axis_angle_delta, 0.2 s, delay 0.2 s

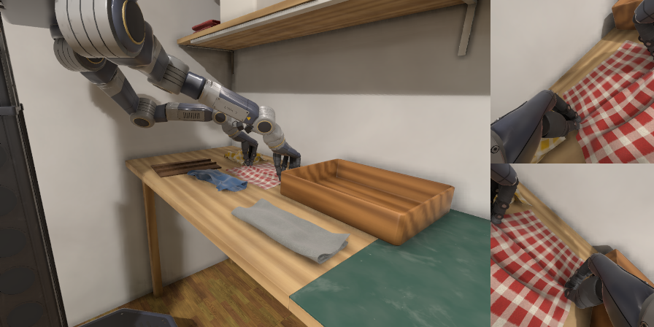R 623 -79 781, 2 0 -100, 99 11 2, 0, tips 13 35 125, 19 47 124, 5 50 125, -12 47 122, -28 49 109. L 628 133 782, 2 0 -100, -99 10 -2, 0, tips 16 -42 125, 25 -51 126, 5 -50 126, -13 -47 121, -28 -49 109. Base. Camera 0 -721 1070, 56 78 -27, 82 -58 1

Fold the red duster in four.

right position: 0.0 0.0 2.4; rotation: -0.25 -0.79 0.56 0.1; thumb: 0.5 2.6 -1.0; index: 0.0 -1.1 -0.5; middle: 0.0 -0.6 -0.3; ring: 0.0 0.0 0.0; little: 0.0 0.0 0.0
left position: 0.0 0.1 2.5; rotation: -0.85 -0.52 -0.02 0.1; thumb: 0.2 -2.5 -1.0; index: -0.5 1.4 -0.5; middle: 0.0 0.8 -0.4; ring: 0.0 0.0 0.0; little: 0.0 0.0 0.0
base: 0.0 0.0 0.0
